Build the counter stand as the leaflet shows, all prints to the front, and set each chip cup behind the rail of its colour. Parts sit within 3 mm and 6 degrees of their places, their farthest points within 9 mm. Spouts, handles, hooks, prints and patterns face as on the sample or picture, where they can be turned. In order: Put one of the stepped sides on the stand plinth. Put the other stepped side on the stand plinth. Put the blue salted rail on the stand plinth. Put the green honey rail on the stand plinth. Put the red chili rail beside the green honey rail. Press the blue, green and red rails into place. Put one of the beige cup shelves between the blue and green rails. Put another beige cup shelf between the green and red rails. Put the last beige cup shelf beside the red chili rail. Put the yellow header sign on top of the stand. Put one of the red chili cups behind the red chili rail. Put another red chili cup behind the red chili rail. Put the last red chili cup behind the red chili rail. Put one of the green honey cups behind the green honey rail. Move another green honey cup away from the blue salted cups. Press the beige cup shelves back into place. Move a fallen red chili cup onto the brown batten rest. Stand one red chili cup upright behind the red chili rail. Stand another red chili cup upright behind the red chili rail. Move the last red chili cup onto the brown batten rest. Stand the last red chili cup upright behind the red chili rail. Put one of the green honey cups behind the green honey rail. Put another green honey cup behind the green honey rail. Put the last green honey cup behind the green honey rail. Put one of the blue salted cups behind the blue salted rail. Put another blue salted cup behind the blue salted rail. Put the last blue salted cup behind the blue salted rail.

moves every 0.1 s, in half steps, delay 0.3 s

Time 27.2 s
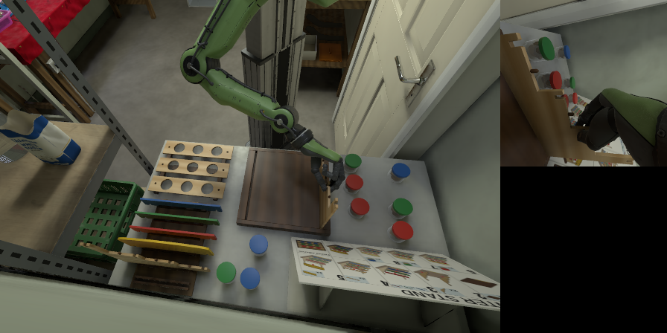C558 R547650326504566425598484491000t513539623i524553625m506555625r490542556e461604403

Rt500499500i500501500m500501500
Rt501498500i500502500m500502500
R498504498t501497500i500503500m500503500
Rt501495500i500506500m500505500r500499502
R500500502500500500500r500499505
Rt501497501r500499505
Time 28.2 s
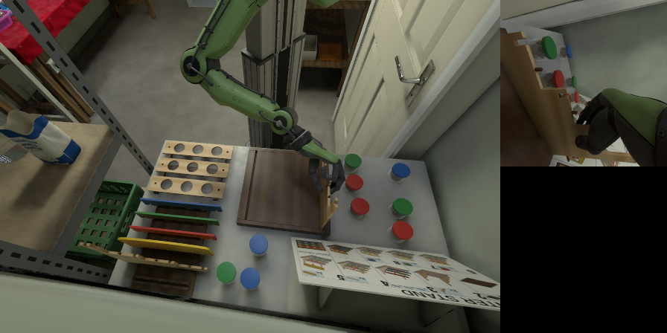C558 R546651326503566425598484490015t514532624i524561625m506562625r490541562e461604403

R506470537512510504500
R500482549516516502500
R496498550520522499500
R495512546523524497500
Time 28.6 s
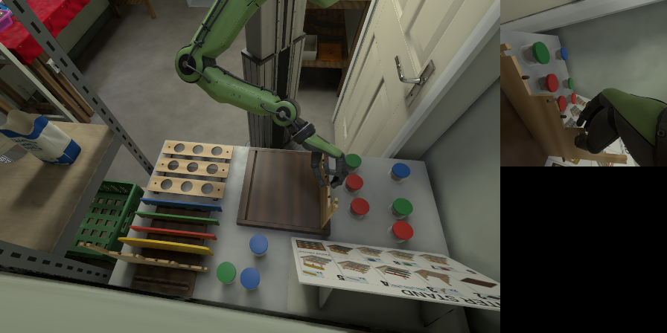C558 R546644330500570429598486486015t515532624i524561625m506562625r490540566e459601401

R496518536521524497500
R500518526519522497500
R501518516512516498500
R500520510508508499500
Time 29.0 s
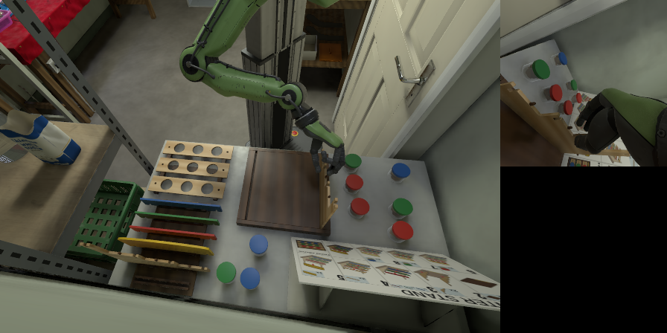C558 R545646340490580441594489468015t515532624i524561625m506562625r490540566e462606408

R497522504504504501500
R496520501
R494524499i500501501
R492528497502502502500i500502501
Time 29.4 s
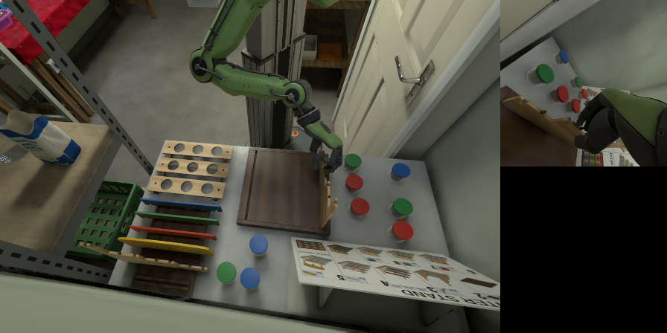C558 R545650343486584447591490460014t515532624i524561625m506562625r490540566e465610412

R493526495i501504502
R493520493i501505502
R495510495i502507502
R494500499i502508503
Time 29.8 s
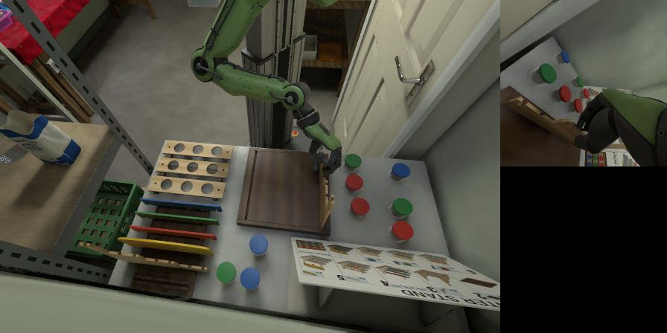C558 R545652343487584448591489460013t515532624i523558624m506562625r490540566e466611413

R498490498500500502500i502508502
R501480496i502506502
R502478498i500501500
R502486500i499497499
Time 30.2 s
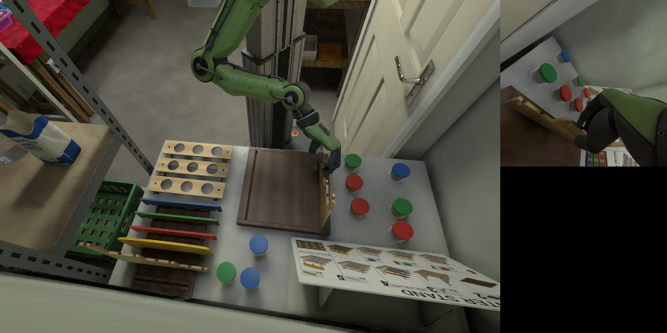C558 R545651343486584448591490460016t515532624i524564626m506562625r490540566e465611413

Ri499496499
hold
hold
hold
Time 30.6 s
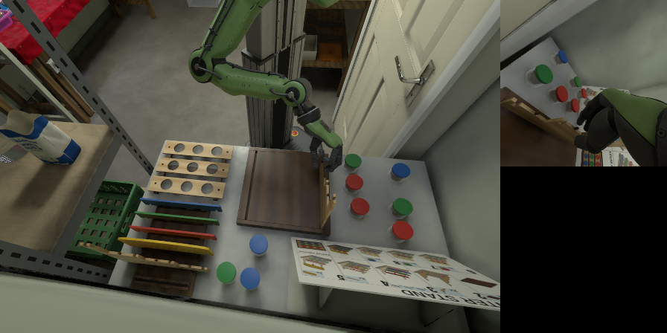C558 R545648343486584447591490460016t515532624i524563626m506562625r490540566e465610411

R507500495498500500500
R514500488496500501500
R515500470493500503500
R509500453491500503500
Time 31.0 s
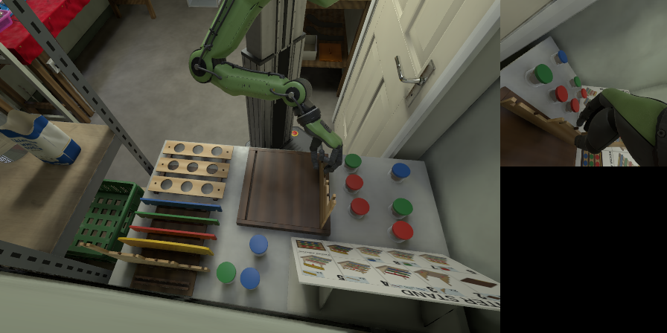C558 R545648342486584447591490460015t515532624i524562626m506562625r490540566e465610411

R501500441491502503500
R495500443491502505500
R493498452493500503500
R495498467494500501500
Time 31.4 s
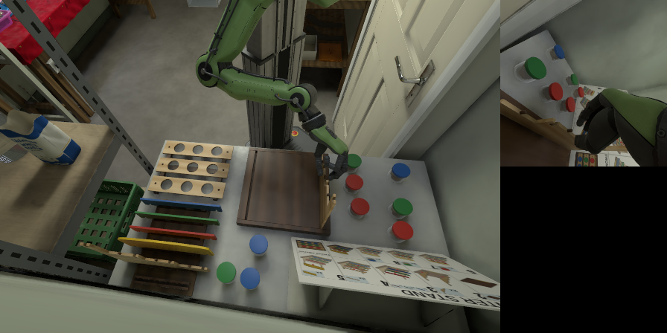C558 R547648334484580443591490460015t515532624i524562626m506562625r490540566e470613407

R499498480496500501500
R502500486
R505500493
R507500497
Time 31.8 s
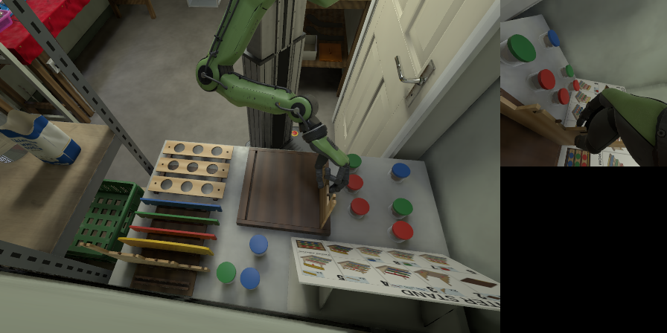C558 R546648326482578440591489460015t515532624i524562626m506562625r490540566e470612403

R508500499
R508500499
hold
hold
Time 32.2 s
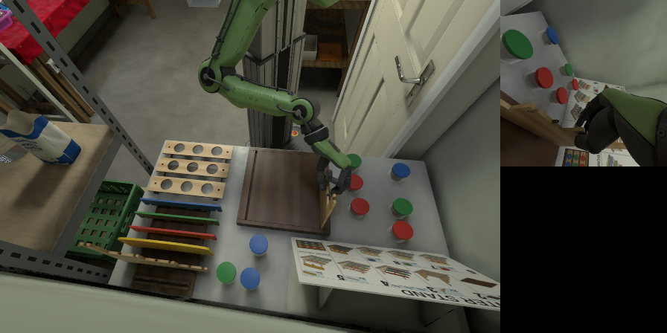C558 R547648325482577439591489460015t515532624i524562626m506562625r490540566e472613403

R496500499
R492500501
hold
hold
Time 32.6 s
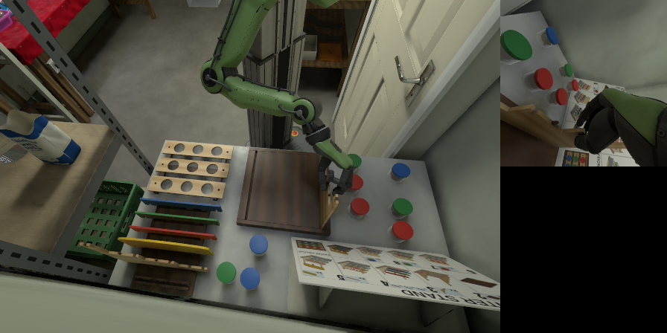C558 R548648325482577439591489460016t515531624i524562626m506562625r490540566e473614403

R500498500
hold
hold
hold
R500488500500500502500
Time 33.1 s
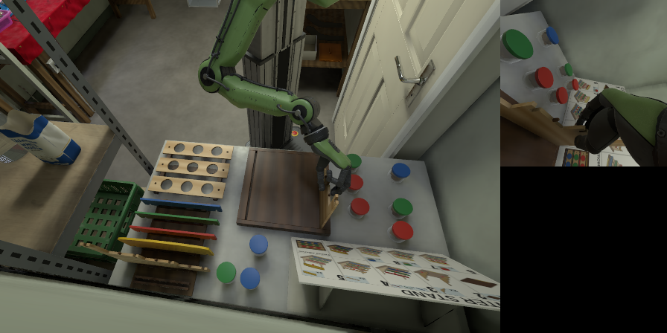C558 R547648325482577439591489460015t515531624i524562626m506562625r490540566e472613403

R500472500498502502500
R494460499498504502500
R483458495500510502500
R456468485505520507500
R429482475506528511500
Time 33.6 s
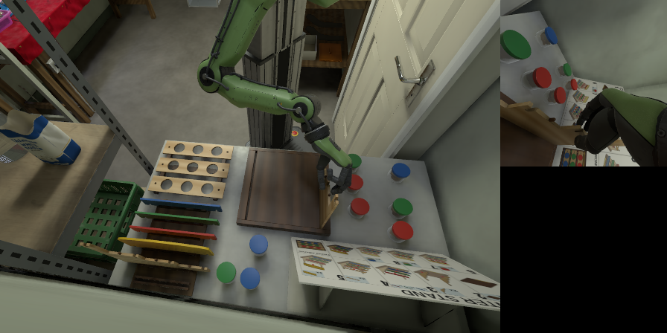C558 R547644325481577439591490459015t515532624i524562626m506562625r490540566e470611400

R412494466506532515500
R405500461503532517500
R404502456501532518500
R404504456499532520500
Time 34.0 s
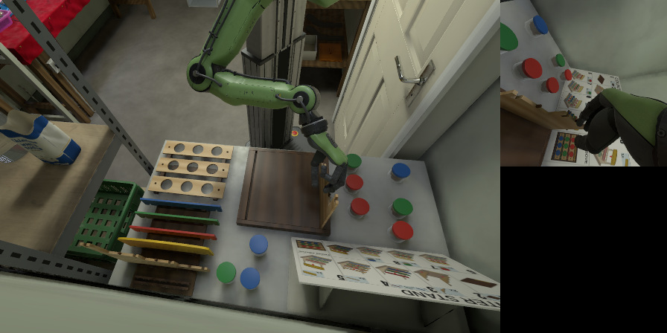C558 R535639321468577445584496446015t515532624i524562626m506562625r490540566e463600391

R403504458499530518500
R403504458497528518500
R401504458497528518500
R401504458495528517500
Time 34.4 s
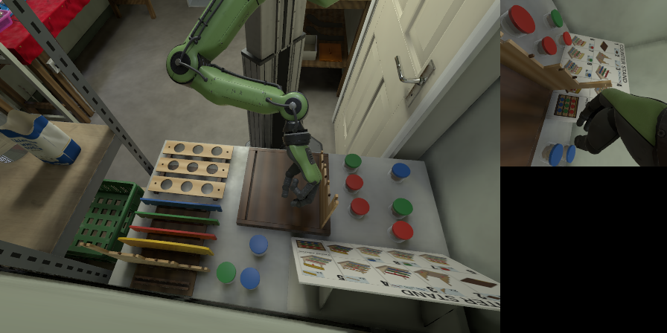C558 R514640313447572455569507428015t515532624i524562626m506562625r490540566e457588383

R401504460496528515500
R401504460494528515500
R399502460494526515500
R399500462494526513500
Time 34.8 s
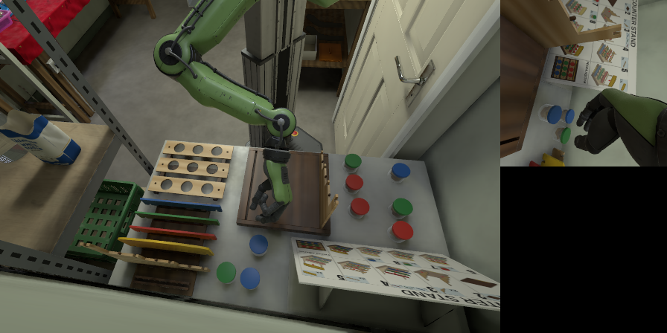C558 R493641305431564466552512416015t515532624i524562626m506562625r490540566e455581379

R399500462492526511500
R398498464493526509500
R398498464493526509500
R398498466493524507500
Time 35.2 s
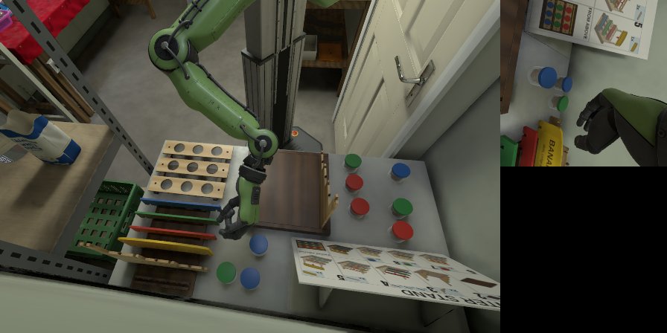C558 R472641297420555478534512407015t515532624i524562626m506562625r490540566e455578377

R396498467491524505500
R396496467492526501500
R399496470492526499500
R407496473490524496500
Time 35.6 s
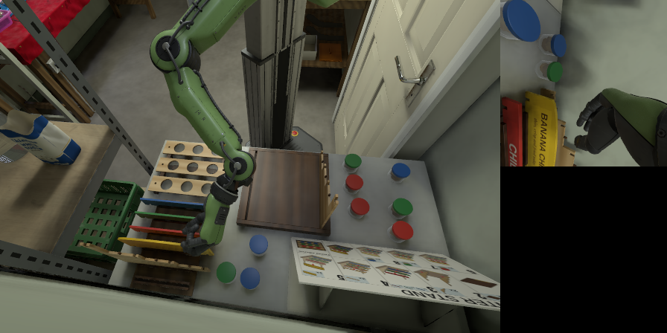C558 R450641290414550491515509402015t515532624i524562626m506562625r490540566e457579376

R421496477491522493500
R436498482493520491500
R459500490495516493500
R479500495497510495500
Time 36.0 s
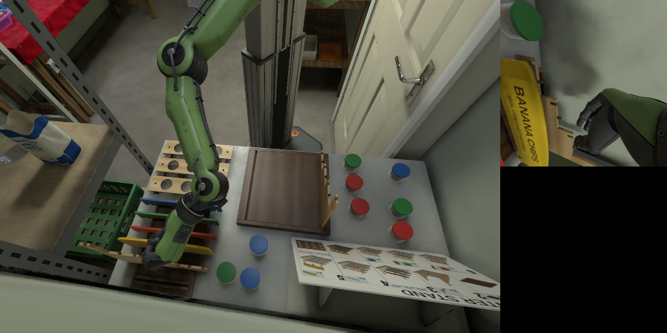C558 R429641284415552504497503400015t515532624i524562626m506562625r490540566e462582372

R492500499498504498500
hold
hold
hold
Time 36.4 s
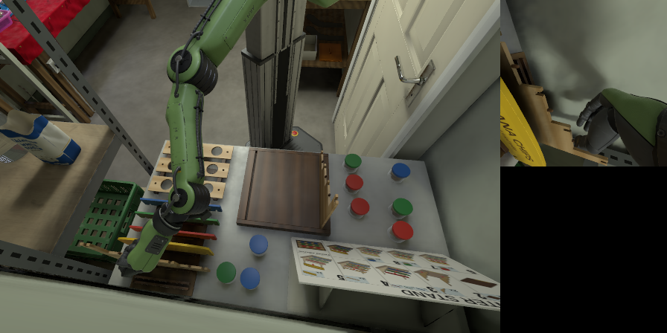C558 R422641283418556511487500401015t515532624i524562626m506562625r490540566e465584369

R504512503499500496500
R504526503499500494500
R503536505498500489500
R500538502498500489500
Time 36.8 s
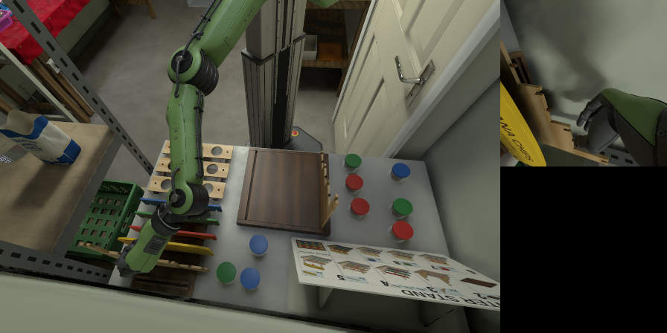C558 R422642283419557511487500401015t515532624i524562626m506562625r490540566e465584370

R500534500498500489500
R500524500499500492500
hold
R500504500
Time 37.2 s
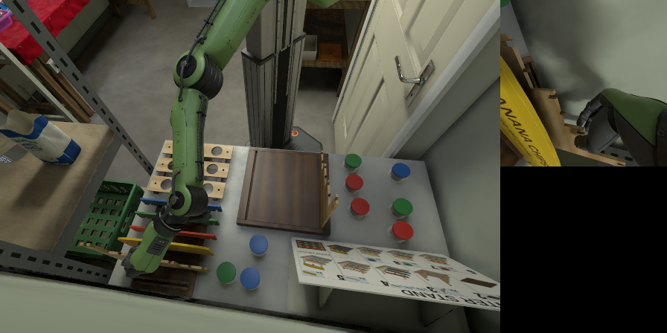C558 R422650283423563510487500401015t515532624i524562626m506562625r490540566e468587369

hold
hold
Rt500504500i500495500m501496500
Rt500505500i500494500m501495500
